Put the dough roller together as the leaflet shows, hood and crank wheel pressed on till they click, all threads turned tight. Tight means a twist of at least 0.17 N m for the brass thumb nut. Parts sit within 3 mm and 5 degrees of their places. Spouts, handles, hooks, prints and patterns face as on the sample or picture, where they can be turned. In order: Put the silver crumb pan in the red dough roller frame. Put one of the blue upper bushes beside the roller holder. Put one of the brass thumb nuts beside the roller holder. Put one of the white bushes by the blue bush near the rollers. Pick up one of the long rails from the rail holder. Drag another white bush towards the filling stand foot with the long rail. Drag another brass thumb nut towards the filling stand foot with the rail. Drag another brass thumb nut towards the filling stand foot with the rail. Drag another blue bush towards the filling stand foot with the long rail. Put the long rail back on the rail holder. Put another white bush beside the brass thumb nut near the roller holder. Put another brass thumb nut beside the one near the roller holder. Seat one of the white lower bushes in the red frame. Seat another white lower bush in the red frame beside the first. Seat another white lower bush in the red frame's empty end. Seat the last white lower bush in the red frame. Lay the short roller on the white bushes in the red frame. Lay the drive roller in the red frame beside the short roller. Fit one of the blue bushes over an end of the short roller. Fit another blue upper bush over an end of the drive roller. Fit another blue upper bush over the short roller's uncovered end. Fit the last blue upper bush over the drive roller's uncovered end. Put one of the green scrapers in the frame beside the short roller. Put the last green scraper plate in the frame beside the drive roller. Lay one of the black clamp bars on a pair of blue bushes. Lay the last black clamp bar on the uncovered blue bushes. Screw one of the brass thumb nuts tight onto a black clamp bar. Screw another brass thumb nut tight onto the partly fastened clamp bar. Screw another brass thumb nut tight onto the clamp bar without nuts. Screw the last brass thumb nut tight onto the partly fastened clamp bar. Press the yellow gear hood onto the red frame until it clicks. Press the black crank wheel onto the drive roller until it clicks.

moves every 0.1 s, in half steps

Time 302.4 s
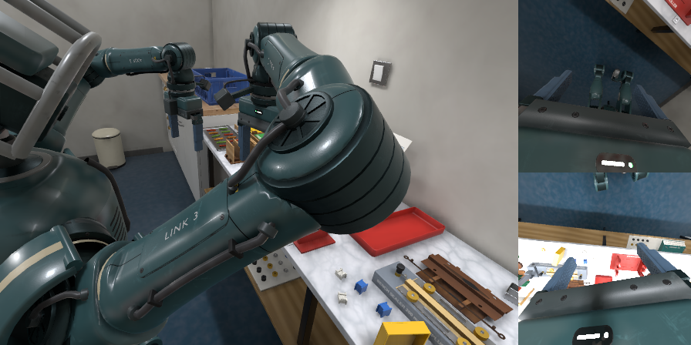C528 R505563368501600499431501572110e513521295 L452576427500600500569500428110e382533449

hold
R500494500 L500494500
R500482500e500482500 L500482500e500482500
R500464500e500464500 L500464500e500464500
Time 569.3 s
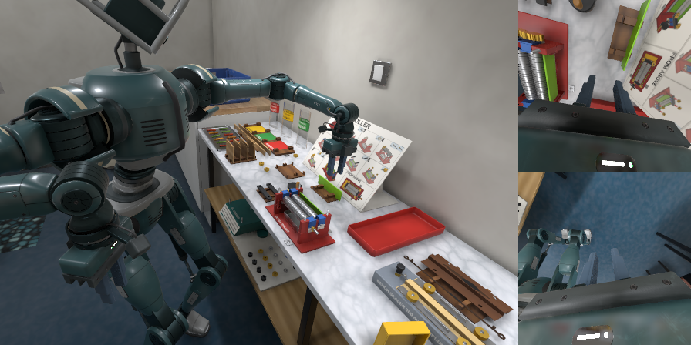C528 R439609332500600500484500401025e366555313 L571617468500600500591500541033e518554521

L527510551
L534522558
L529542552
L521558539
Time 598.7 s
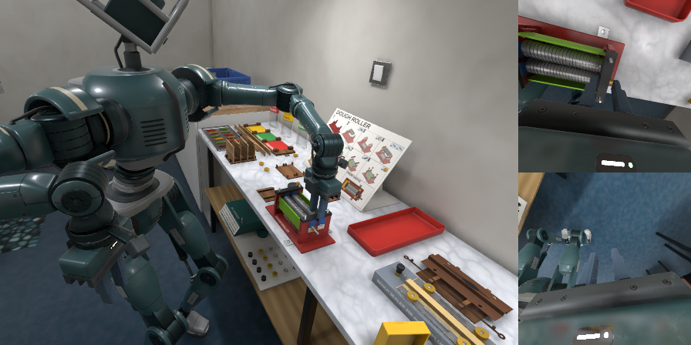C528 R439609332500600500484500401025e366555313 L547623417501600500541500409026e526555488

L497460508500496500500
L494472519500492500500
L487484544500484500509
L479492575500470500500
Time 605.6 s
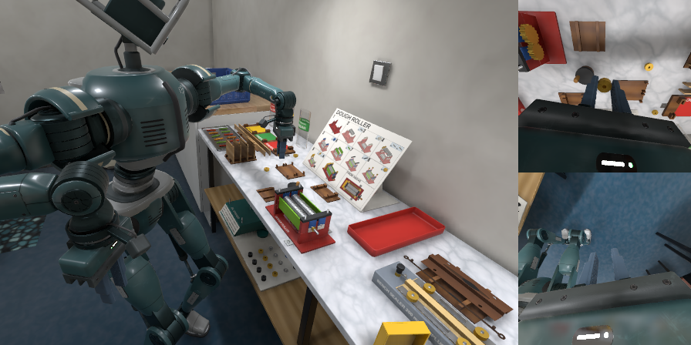C528 R439609332500600500484500401025e367555313 L525616494500600501473499596023e480556558

L537500401498428499500
L537498403498430499500
L537498403498428499500e588480426
L537498403498430499500
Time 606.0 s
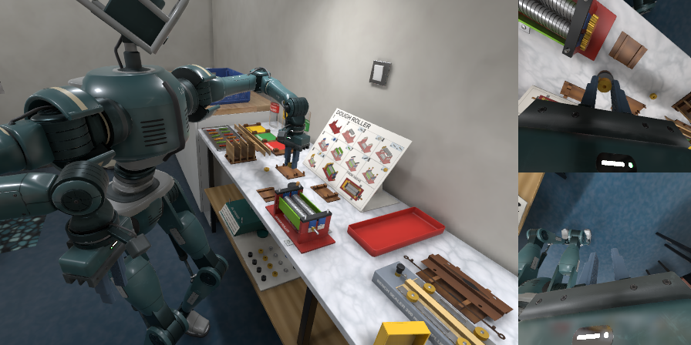C528 R439609332500600500484500401025e367555313 L533616474500600500429500571023e501552544

L535498408498434499500
L532500418498440499500
L522500440500454500500
L515500463500472500500
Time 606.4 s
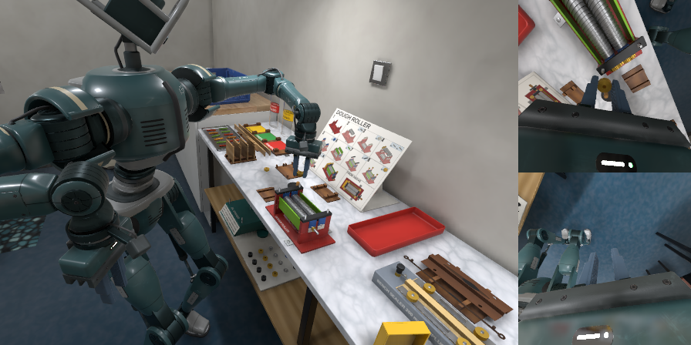C528 R439609332500600500484500401025e367555313 L539616459500600501408500539023e513551529

L508498484500486500500
hold
hold
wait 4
L496508499
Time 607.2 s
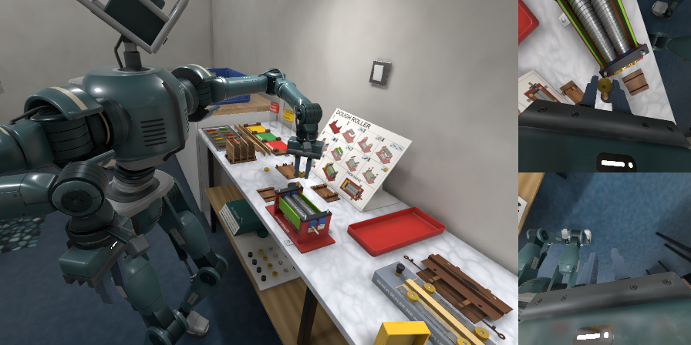C528 R439609332500600500484500401025e366555313 L539615457500600500407500536023e515550527

L494516498
L495522496
L497524497
L498520499
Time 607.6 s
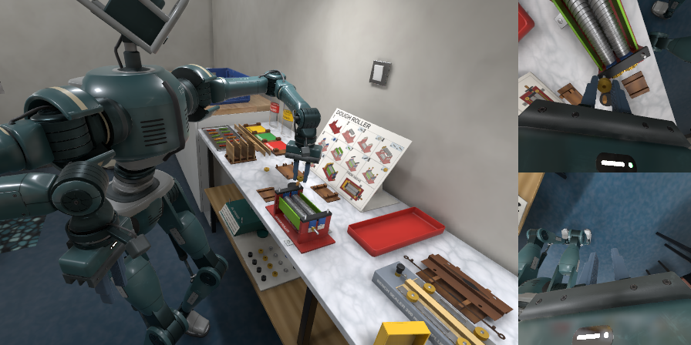C528 R439609332500600500484500401025e366555313 L538619457500600500407500536023e515552527

L500516500
L500512500
L500510500
hold
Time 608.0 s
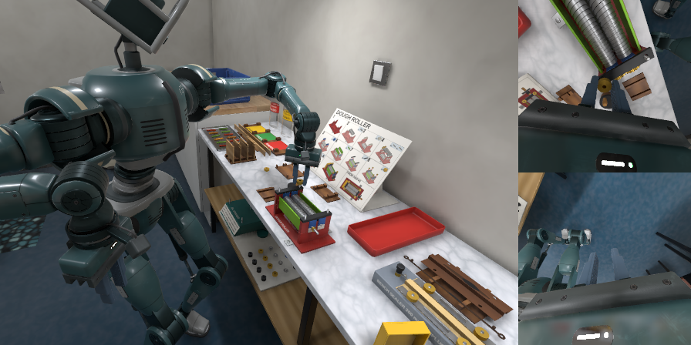C528 R439609332500600500484500401025e366555313 L539622457500600500407500536023e515553527

hold
L500500500
hold
L500500500500504500500
L500502500500528500500
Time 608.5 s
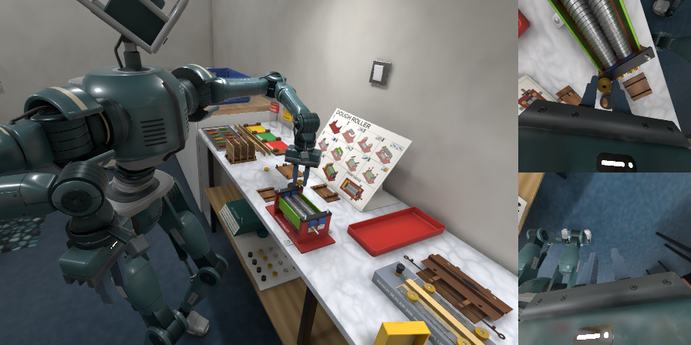C528 R439609332500600500484500401025e366555313 L539623457500600500408500539023e515553527

L500506500500556500500e501498498
L500506500500582500500
L499506502500600500500
L499504502500610500500e500500500
